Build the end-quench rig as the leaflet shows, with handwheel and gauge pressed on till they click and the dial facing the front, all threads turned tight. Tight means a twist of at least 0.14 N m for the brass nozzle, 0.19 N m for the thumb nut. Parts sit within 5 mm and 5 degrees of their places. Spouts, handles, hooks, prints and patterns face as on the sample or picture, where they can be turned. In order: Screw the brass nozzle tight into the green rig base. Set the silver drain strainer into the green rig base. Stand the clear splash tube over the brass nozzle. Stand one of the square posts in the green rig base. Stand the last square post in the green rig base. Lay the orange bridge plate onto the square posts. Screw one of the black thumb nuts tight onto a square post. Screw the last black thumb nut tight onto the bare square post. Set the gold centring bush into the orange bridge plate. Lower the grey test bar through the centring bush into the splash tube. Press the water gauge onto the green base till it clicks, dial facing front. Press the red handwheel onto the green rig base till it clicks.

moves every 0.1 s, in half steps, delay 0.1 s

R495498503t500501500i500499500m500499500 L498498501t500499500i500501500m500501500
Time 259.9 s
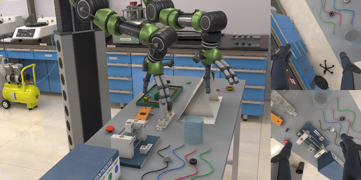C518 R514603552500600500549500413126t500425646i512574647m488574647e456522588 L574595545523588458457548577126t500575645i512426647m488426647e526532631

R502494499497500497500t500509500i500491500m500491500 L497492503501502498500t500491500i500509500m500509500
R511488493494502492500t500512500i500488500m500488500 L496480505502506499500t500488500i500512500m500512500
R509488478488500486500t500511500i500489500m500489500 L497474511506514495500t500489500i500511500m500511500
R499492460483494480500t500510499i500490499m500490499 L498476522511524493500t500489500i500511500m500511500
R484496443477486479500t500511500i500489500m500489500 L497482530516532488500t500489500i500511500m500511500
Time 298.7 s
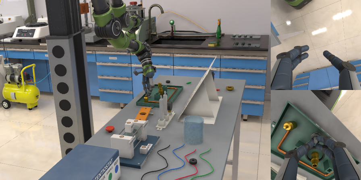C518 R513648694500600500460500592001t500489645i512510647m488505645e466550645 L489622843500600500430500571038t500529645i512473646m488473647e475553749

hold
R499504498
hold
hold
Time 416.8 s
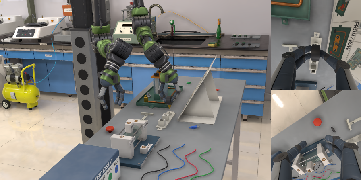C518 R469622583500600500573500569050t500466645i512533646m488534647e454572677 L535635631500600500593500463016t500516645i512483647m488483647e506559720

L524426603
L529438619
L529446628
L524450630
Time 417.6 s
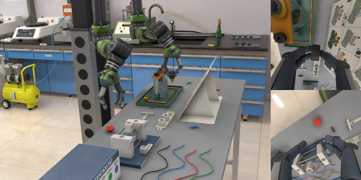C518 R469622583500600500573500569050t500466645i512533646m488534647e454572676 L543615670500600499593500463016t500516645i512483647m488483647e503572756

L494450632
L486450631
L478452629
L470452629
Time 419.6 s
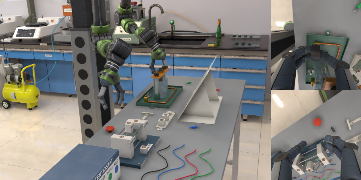C518 R469622583500600500573500569050t500466645i512533646m488534647e454572676 L530633731500600500593500463016t500516645i512483647m488483647e478558815

hold
L499498502
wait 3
L502504499501498502500
L504510499503498505500t500493498i500508497m500508497
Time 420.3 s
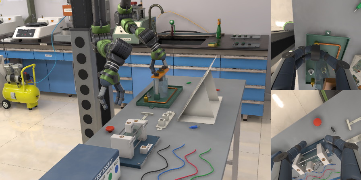C518 R469622583500600500573500569050t500466645i512533646m488534647e454572676 L530633732500600500593500463016t500516645i512483647m488483647e478558815

L505516497503500505500
L504516499503500505500
L502516499
L502514501
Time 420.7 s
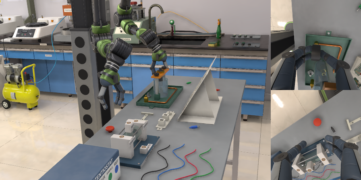C518 R469622583500600500573500569050t500466645i512533646m488534647e454572676 L530636731497600501593503464016t500516646i512483646m488484646e477560812

L500516500
L499518502
hold
hold
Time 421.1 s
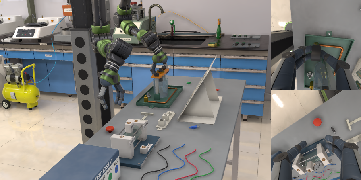C518 R469622583500600500573500569050t500466645i512533646m488534647e454572676 L531639731496600501593504464016t500516646i512484646m488484646e477560811

hold
Lt500489496i500509497m500509497
Lt500480491i500516494m500516494
L500504500t500471484i500523489m500523489
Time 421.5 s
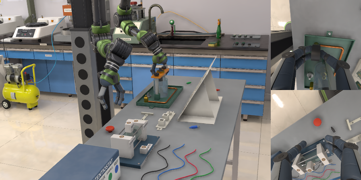C518 R469622583500600500573500569050t500466645i512533646m488534647e454572676 L530639731497600501593504464015t500516645i512484646m488484646e477560811

Li500524489m500524489
L498508501
L498510501
L498514501
L498516501
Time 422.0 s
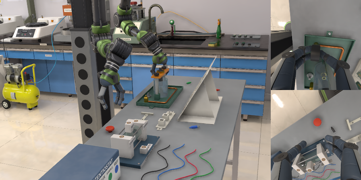C518 R469622583500600500573500569050t500466645i512533646m488534647e454572676 L530639731497600501593504464013t500514644i512484646m488484646e477560810

L499520502
L499520502
L499520502t500472484i500523490m500523490
L498520501
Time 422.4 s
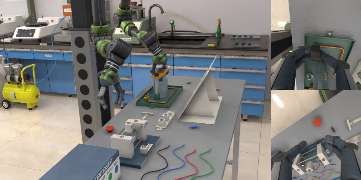C518 R469622583500600500573500569050t500466645i512533646m488534647e454572676 L531640731497600501593503464013t500514644i512484646m488484646e477560810

hold
L498520501
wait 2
L498512501
L499506502
L499500502
L499496502
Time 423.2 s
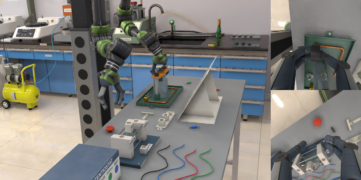C518 R469622583500600500573500569050t500466645i512533646m488534647e454572676 L531640731496600501593504464013t500514644i512484645m488484645e477561810

L499494502
hold
hold
hold
L499498502
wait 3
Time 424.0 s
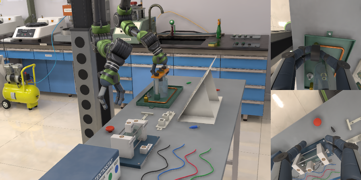C518 R469622583500600500573500569050t500466645i512533646m488534647e454572676 L531640731496600501593504464013t500514644i512484646m488484646e477560810

R496494507500502500500 Lt500482492i500514495m500514495
R491492516500508500500 Lt500497499i500503499m500503499
R483512530500518500500 Lt500501500i500499500m500499500
R475540543500530500500 L499498502t500502500i500498500m500498500
R472566544500538500500 Lt500503500i500497500m500497500
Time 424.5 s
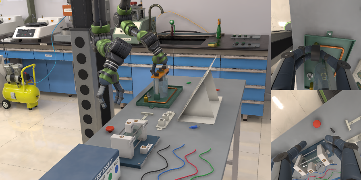C518 R468622586500600500577500564050t500466645i512533646m488534647e454572678 L530639731496600501593504464017t500517645i512482646m488482646e477560810

R476578539500540500500 L500496500t500505500i500495500m500495500
R483582528500536500500 L500484500t500507500i500495500m500495500
R489576517500530500500 L498468499
R494562507 L498446499
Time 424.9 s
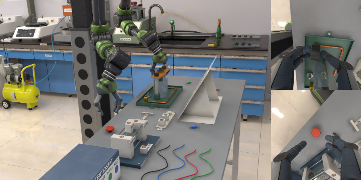C518 R464635592500600500589500545050t500466645i512533646m488534647e452571682 L531638731497600501593504464028t500522645i512477646m488477646e477560811

R498544501500510500500 L498428499t500505501i500495501m500495501
R499526502 L500410500t500513501i500487501m500487501
L500396500t500519500i500481500m500481500
L499388502t500516500
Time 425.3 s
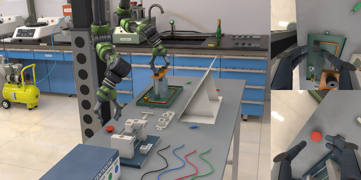C518 R464643593500600500592500540050t500466645i512533646m488534647e453572680 L531625731497600501593504464044t500531646i512470647m488470647e476559813

L498390501
L498402501i500496500
L498418499
L500446500
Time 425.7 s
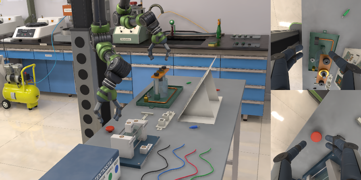C518 R464643593500600500592500540050t500466645i512533646m488534647e453572680 L530607731497600501593503464069t500544645i512457646m488457646e476558813

L500470500
L500488500
hold
hold
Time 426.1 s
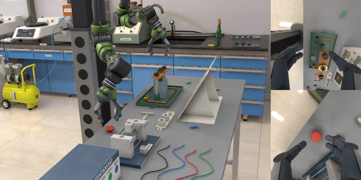C518 R464643593500600500592500540050t500466645i512533646m488534647e453572680 L530602731496600501593504464070t500544645i512457647m488457646e476559812

hold
R500512500
R501526498
R501542498
R501548498
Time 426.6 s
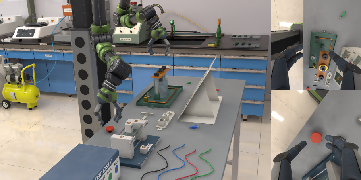C518 R464645593500600500592500540050t500466645i512533646m488534647e453572680 L530602731496600501593504464070t500544645i512457647m488457646e476559812

R500546500
R500536500t500504500i500496500m500496500
R500522500t500505500i500495500m500495500
R500512500t500505500m500495500
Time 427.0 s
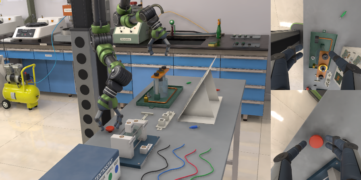C518 R464653593500600500592500540048t500467645i512532646m488532647e454572678 L530602731496600501593504464070t500544645i512457647m488457646e476559812

Rt500505500i500495500m500495500
Rt500505500i500495500m500495500
Rt500505500i500495500m500495500
Rt500505500i500495500m500495500
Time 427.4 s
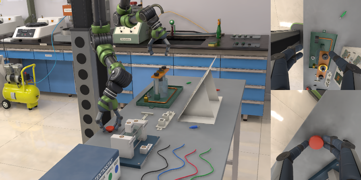C518 R464654593500600500592500540036t500473645i512526646m488526647e454572677 L530602731496600501593504464070t500544645i512457647m488457646e476559812

Rt500499500i500501500m500495500
Rt500502499i500499499m500499499
Rt500506498i500496499m500497499
Rt500509498i500494499m500496499
R499490502t500505499i500497500m500497500
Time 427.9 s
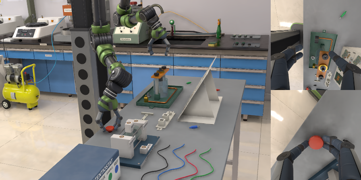C518 R464654593500600500592500540034t500474645i512525646m488525647e454572677 L530602731496600501593504464070t500544645i512457647m488457646e476559812

R499470502500498500500i500496499m500497499
R500440500498494499500m500496499
R500408500498486499500
R500382500500480500500
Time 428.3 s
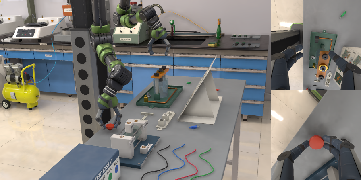C518 R464650593500600500591500541033t500475645i512525647m488525647e453572679 L530602731496600501593504464070t500544645i512457647m488457646e476559812

R501366502500476500500t500505499
R505360504500474500500t500506499i500495499m500495499
R509360505500472500500
R511360505502472501500
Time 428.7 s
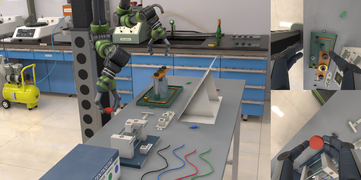C518 R464628593500600499585500552033t500475645i512525646m488525647e452571684 L530602731496600501593504464070t500544645i512457647m488457646e477559812

R515360506502470501500
R524362511500470500500
R535366517500468500500
R557392525500468500500
